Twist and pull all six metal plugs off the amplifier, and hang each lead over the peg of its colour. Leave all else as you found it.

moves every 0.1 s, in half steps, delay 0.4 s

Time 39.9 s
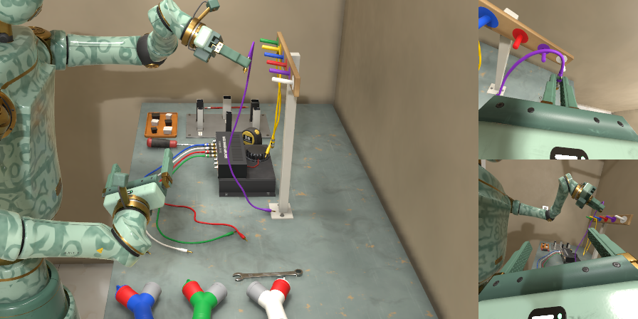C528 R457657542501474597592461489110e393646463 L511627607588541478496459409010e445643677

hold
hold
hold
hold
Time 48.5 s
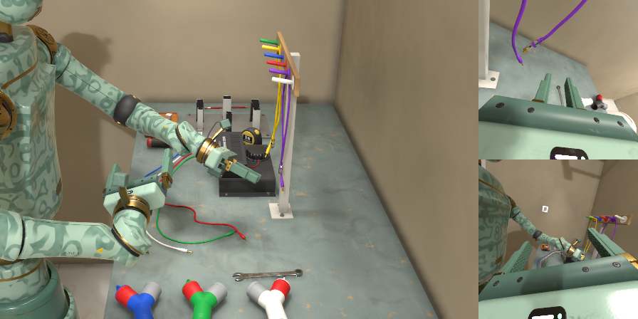C528 R457657542501474597592461489110e393646463 L517701603589531466481458411027e423692677

L469510574466450493500
L471508574466450493500
L471510574466450493500
L469512574466450493500
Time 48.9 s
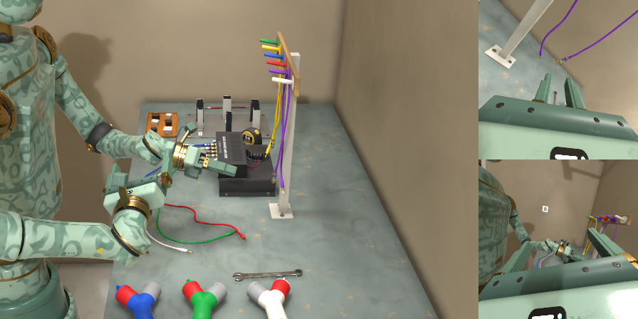C528 R457657542501474597592461489110e393646463 L504700611597523492508437423027e405708667

L469510574465450494500
L469510574465452494500
L469510574466452493500e485500465
L468512573467450495500e502496484
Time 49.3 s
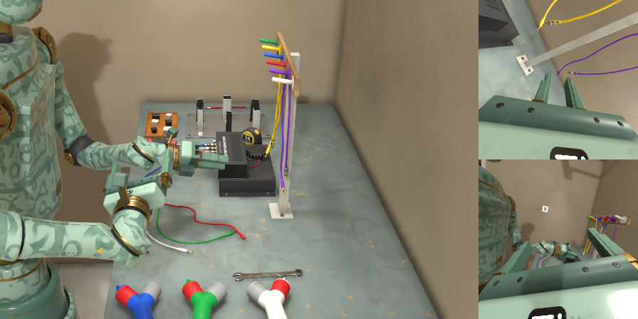C528 R457657542501474597592461489110e393646463 L498702626596520522528420447027e393713658

L470510572467450495500e513496494
L470510572466452493500e519496498
L470510572465452494500e520496500
L468510573465450495500e520492491
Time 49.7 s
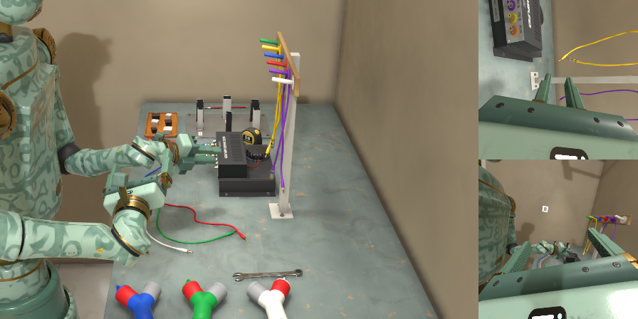C528 R457657542501474597592461489110e393646463 L492704642584525548537409481027e386714649

L470512572465450495500e522490490
L477520567465452494500e526490491
L490534561465452495500e534488492
L500548555467454495500e539484490
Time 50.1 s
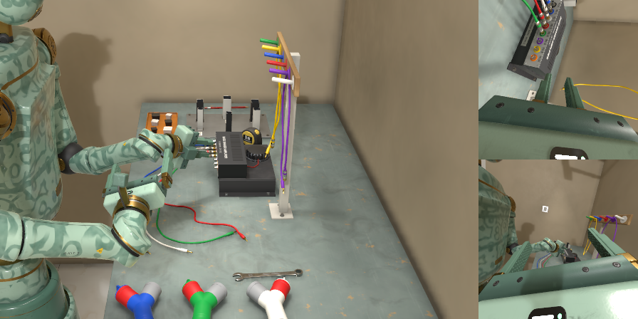C528 R457657542501474597592461489110e393646463 L486706657565536567533407517027e389714649

L509556546470456496500e541480484
L513556536472462497500
L513544525479472496500
L509528516486482497500
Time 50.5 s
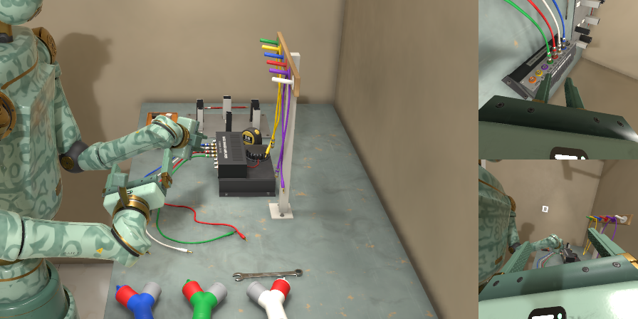C528 R457657542501474597592461489110e393646463 L481711672542552574518415550027e394712647

L503512507
hold
hold
hold
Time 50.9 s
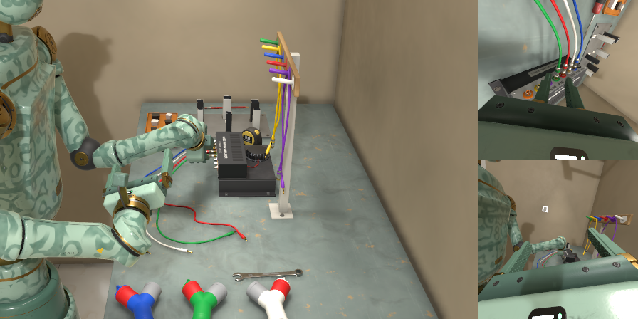C528 R457657542501474597592461488110e393646463 L484723681522566572497427568027e404707644

hold
hold
hold
L505512515
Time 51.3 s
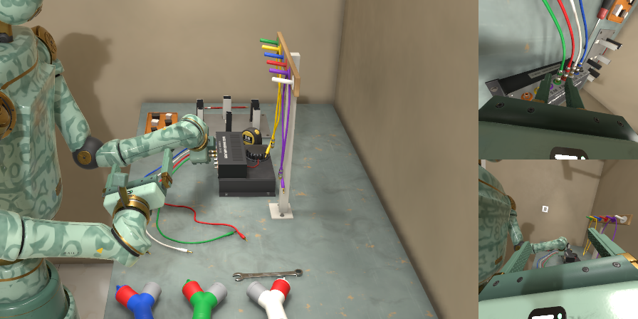C528 R457657542501474597592461489110e393646463 L484724681520568571495428570027e404707644

L509524531
L509524531
L505516522500500500473
L502508510
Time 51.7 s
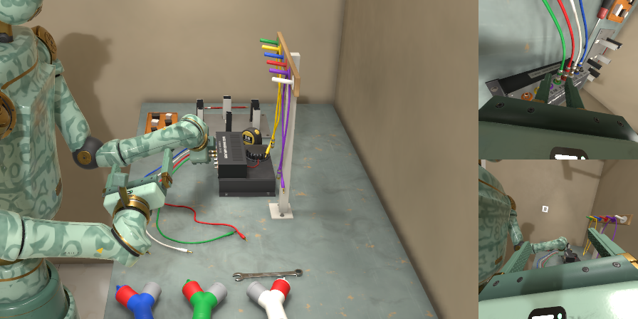C528 R457657542501474597592461489110e393646463 L484724681520568571496428570027e404707644

hold
hold
L499502503496500500500
L496504502475500498500
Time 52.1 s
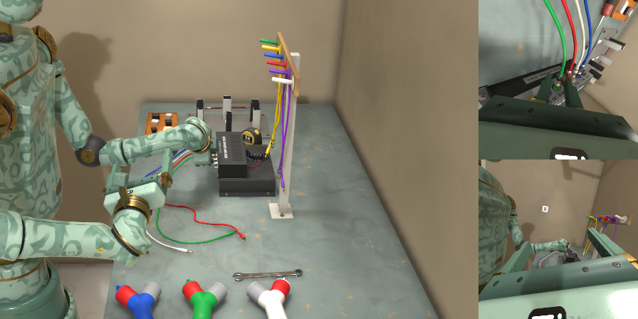C528 R457657542501474597592461489110e393646463 L486728687520567571496428569011e405707648

L494506501455500498500
L491506500446498497500
L490506498454498498500e514492498
L492504501496498502500e496508521
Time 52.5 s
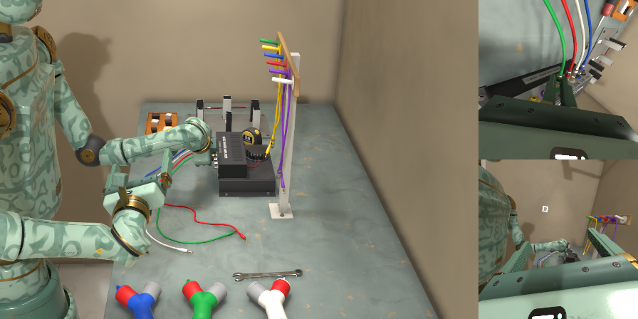C528 R457657542501474597592461488110e393646463 L486728687521568570495429570010e405707648

L491502504546498506500e479518527
L491500504570498506500e476516526
L491500504573500507500
L491498504571500508500
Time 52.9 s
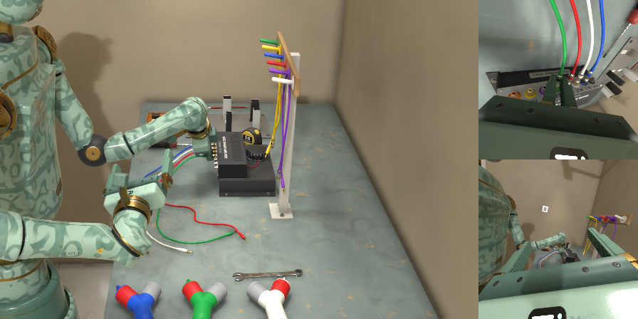C528 R457657542501474597592461488110e393646463 L486728687524587543494457590010e407705646

L490498502562500508500
L490500502511498504500
L489504500456498499500
L487506501431498497500
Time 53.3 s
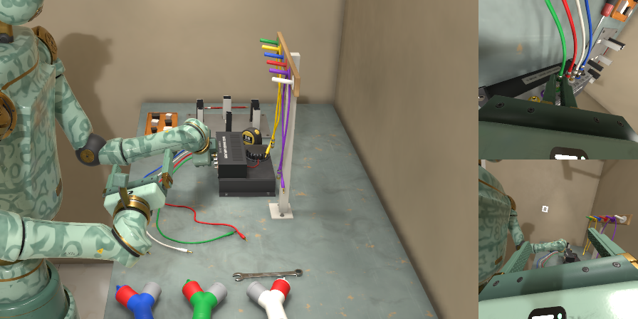C528 R457657542501474597592461488110e393646463 L486728687521561576495423564010e404708652

L487506499427498497500e503496481
L487506499427498497500e515490478
L488506498438498498500e519486479
L489504500490496502500
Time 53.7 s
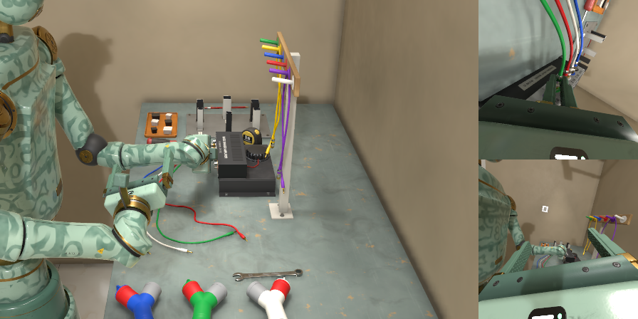C528 R457657542501474597592461489110e393646463 L486728687521554581496417556010e403708652

L491502504544498505500
L493500505570500505500
L493498505574500505500
L493498503574500505500
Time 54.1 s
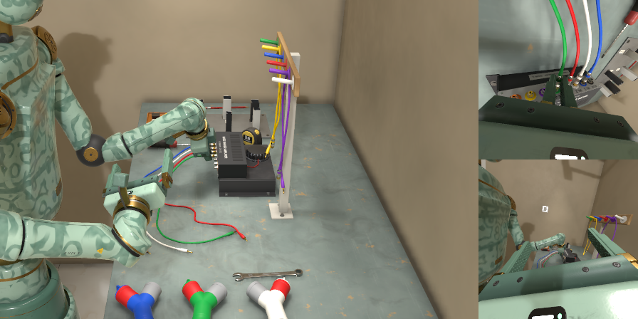C528 R457657542501474597592461489110e393646463 L485728687524587544495456590010e406706648

L488496503568500505500
L480496500543500503500
L475498498e480510509
L481498497
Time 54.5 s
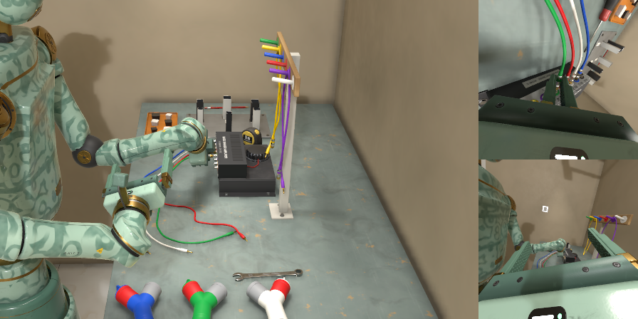C528 R457657542501474597592461489110e393646463 L483729687520562576495424564010e402709650

L494498501500500500500
hold
L500500500
hold
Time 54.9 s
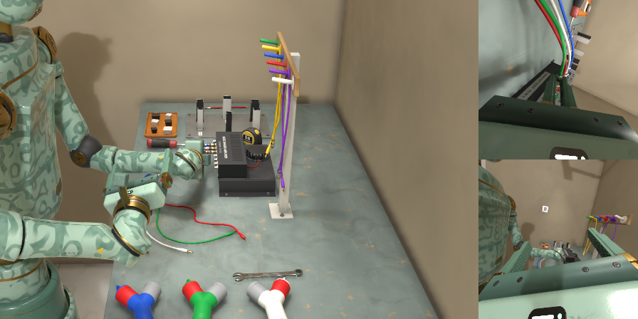C528 R457657542501474597592461489110e393646463 L480728687519535592497407536010e399711653

hold
L498478490505510507500
L497454477512522512500
L496430465517534519500
L496414456521542524500
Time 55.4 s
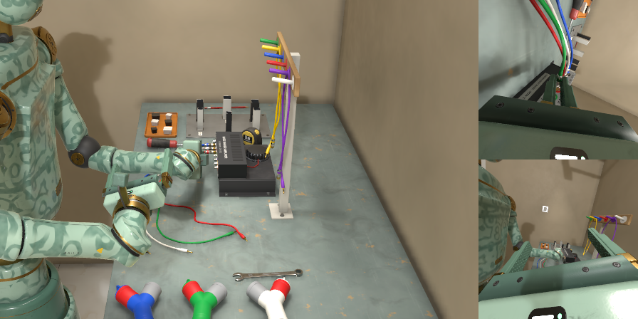C528 R457657542501474597592461489110e393646463 L479728687519535592497407536010e398711653

L498406451524546525500
L504404450526546524500e500500546
L514404448526546526500e519492544
L524402444525546526500e535484535
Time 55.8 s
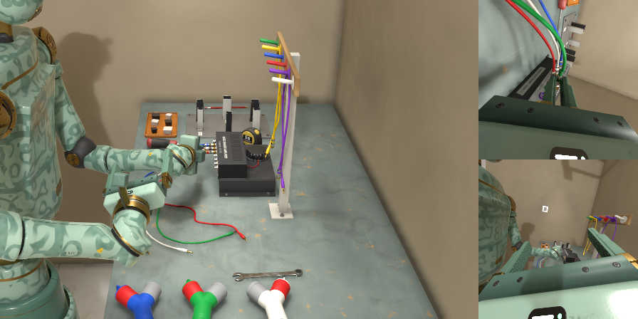C528 R457657542501474597592461489110e393646463 L478720682530531590510405529010e394713655

L532400443524546525500e551478526
L538400442524546525500e561472519
L542400440524546525500
L543398438524548525500
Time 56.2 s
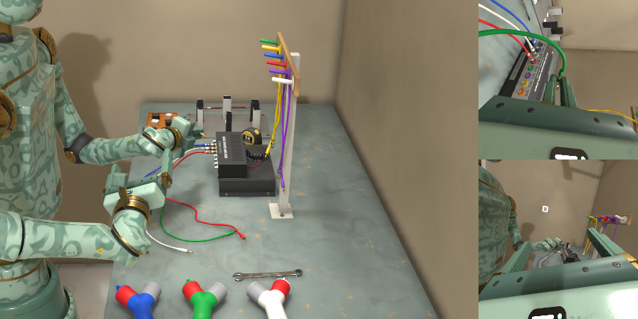C528 R457657542501474597592461489110e393646463 L479700671555524580535406504010e394713664

L545398437524548525500
L545398437522548525500
L543400438523548527500e580436474
L543400442525548526500e577428471
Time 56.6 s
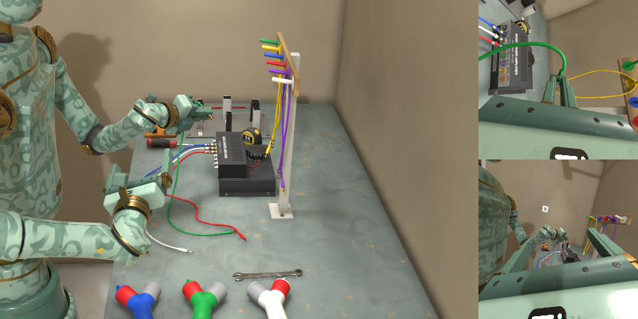C528 R457657542501474597592461489110e393646463 L487679658574523563548416474010e406707667

L540400467524548525500e568424477
L536404497522548525500e561424491
L529416546519544524500
L523430588516538521500
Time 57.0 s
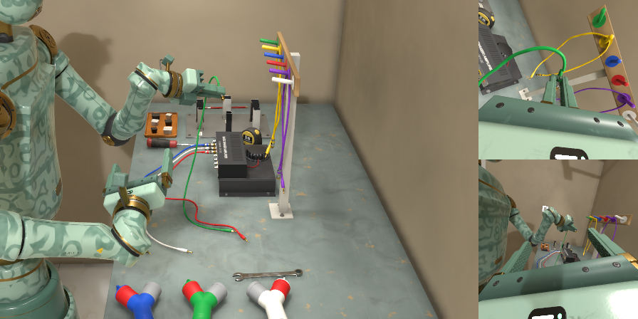C528 R457657542501474597592461488110e393646463 L496658645587530539548433443010e422696662

L517444608513530516500
L511456604512524512500
L506468578508518508500
L503478551504512505500
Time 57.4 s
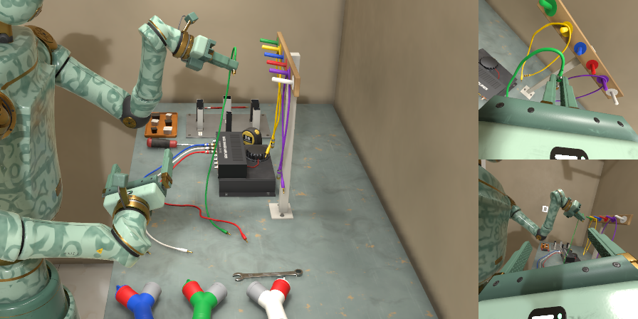C528 R457657542501474597592461488110e393646463 L504639644589543515536454419010e435680660

L500488526
hold
hold
hold
